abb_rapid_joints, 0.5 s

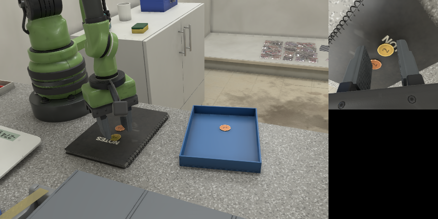R joints 25 50 124 -1 7 7, 235 -109 47, 0 0 -100, -57 -82 0, 36. Camera 573 -547 387, -39 78 -49, 91 41 -7
MoveAbsJ [24.9,50.2,123.7,-0.6,7.1,6.8], vmax, fine, tool0;
g_MoveTo 36.3;

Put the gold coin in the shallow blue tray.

MoveAbsJ [25.4,51.0,123.8,-1.5,6.2,7.8], vmax, fine, tool0;
